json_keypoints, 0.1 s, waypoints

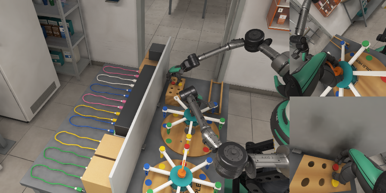R 616 -341 84, 0 0 -100, 94 -35 0, 31, tips 14 23 124, 24 70 125, 6 70 125, -10 40 66, -21 39 60. L 454 -55 156, 2 1 -100, 27 96 1, 23, tips 15 -25 124, 20 -62 125, 4 -63 125, -12 -57 122, -28 -60 109. Base. Camera 451 790 1023, 22 -70 -68, -96 -29 -1
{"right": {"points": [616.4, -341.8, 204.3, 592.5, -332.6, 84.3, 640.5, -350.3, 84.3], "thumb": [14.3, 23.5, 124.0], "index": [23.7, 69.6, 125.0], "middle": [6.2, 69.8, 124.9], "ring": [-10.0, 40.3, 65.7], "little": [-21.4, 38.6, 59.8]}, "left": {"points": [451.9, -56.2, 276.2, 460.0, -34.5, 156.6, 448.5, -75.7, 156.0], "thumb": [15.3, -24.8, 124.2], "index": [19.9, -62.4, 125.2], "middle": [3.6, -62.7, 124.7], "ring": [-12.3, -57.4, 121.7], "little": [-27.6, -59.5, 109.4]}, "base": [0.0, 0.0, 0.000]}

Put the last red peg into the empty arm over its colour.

{"right": {"points": [618.9, -341.4, 201.6, 594.3, -332.4, 81.8, 641.9, -350.4, 81.4], "thumb": [14.5, 23.7, 124.0], "index": [24.7, 69.2, 125.0], "middle": [6.1, 68.8, 124.9], "ring": [-10.0, 39.9, 66.1], "little": [-20.7, 38.6, 59.0]}, "left": {"points": [453.8, -56.0, 262.7, 458.7, -39.6, 143.1, 451.1, -67.1, 142.4], "thumb": [19.7, -63.1, 108.2], "index": [20.0, -41.1, 117.2], "middle": [4.4, -52.1, 120.8], "ring": [-12.3, -57.3, 121.8], "little": [-27.5, -59.5, 109.4]}, "base": [0.0, 0.1, 0.000]}
